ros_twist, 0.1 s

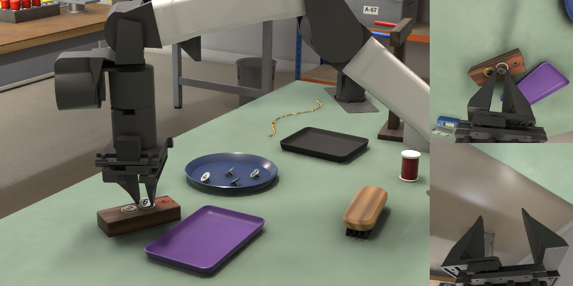R 398 -294 119, -1 2 -100, 5 100 2, 75. L 524 247 38, -1 3 -100, -98 22 1, 17. Camera 535 1170 448, -11 -93 -34, -99 12 -1

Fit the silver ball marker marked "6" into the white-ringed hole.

right_twist: {linear: {x: 0.000, y: 0.000, z: 0.000}, angular: {x: 0.00, y: 0.00, z: 0.00}}
right_gripper: {position: 0.075}
left_twist: {linear: {x: 0.000, y: -0.002, z: 0.000}, angular: {x: 0.20, y: -0.03, z: 0.02}}
left_gripper: {position: 0.007}
